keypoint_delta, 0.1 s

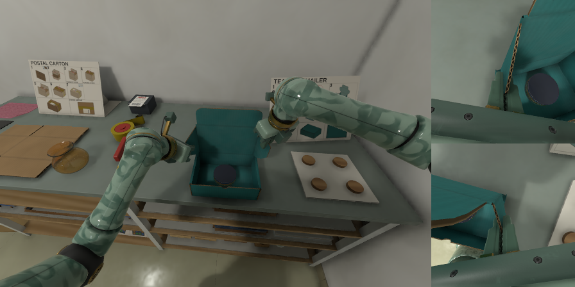R 163 371 389, -7 96 27, 92 -5 40, 2. L -89 400 404, 37 65 66, 85 5 -52, 2. Base. Head 5 43. Camera 1390, 0 69 73, 100 0 0

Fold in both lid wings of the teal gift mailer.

R483509479510493525504494514 L529513475469482532473483521 B500500500
